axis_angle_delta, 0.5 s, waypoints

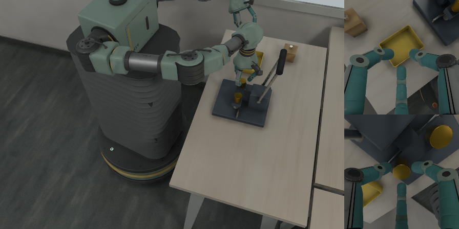R 512 114 113, 3 -2 -100, -90 -43 -2, 39, tips 0 -27 146, 24 13 147, -24 14 146. L 428 342 166, 56 -28 -78, -1 -94 34, 30, tips 0 23 146, 20 -12 146, -20 -12 146. Base. Camera 747 -793 1163, -32 48 -82, 87 49 -5

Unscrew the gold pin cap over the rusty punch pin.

right position: -0.1 0.0 0.0; rotation: 0.01 0.00 -1.00 72.7; gripper: 4.0; thumb: 0.0 0.0 0.0; index: 0.0 0.0 0.0; middle: 0.0 0.0 0.0
left position: 0.0 0.1 0.0; rotation: 0.07 0.02 -1.00 0.9; gripper: 3.0; thumb: 0.0 0.0 0.0; index: 0.0 0.0 0.0; middle: 0.0 0.0 0.0
